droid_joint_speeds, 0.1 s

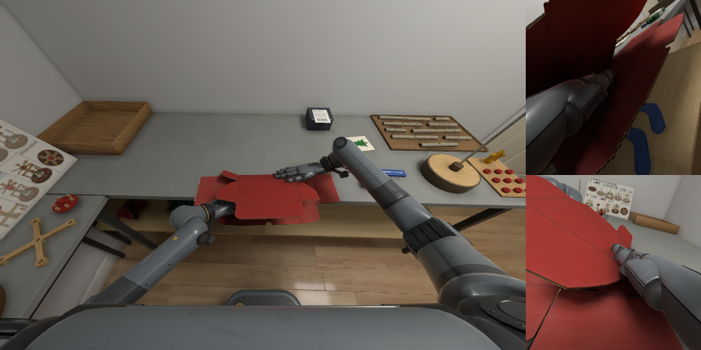R joints 31 38 -28 77 102 -79 -51, 525 -142 773, -36 31 -88, 28 94 22, 32, tips 60 103 74, 34 146 92, 6 155 99, -22 144 97. L joints -10 40 -34 120 37 -28 -10, 447 96 734, 23 -29 -93, -66 65 -37, 28, tips 58 -103 74, 33 -142 97, 6 -153 101, -22 -145 96. Torso joints 622. Base. Head 0 52. Camera 122 -1 1370, 62 0 -78, 0 -100 0

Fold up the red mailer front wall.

[-0.02, 0.02, 0.01, 0.05, -0.03, 0.02, -0.12, 0.69, 0.000, 0.000, 0.000, -0.003, -0.014, 0.007, 0.000, 0.000, 0.000, 0.000, 0.000, 0.000, -0.03, 0.05, 0.04, 0.12, -0.02, -0.07, 0.05, 0.87, 0.000, 0.000, 0.000, 0.000, -0.011, 0.001, 0.000, 0.000, 0.000, 0.000, 0.000, 0.000, 0.000, 0.000, 0.000, 0.00, 0.00, 0.00]
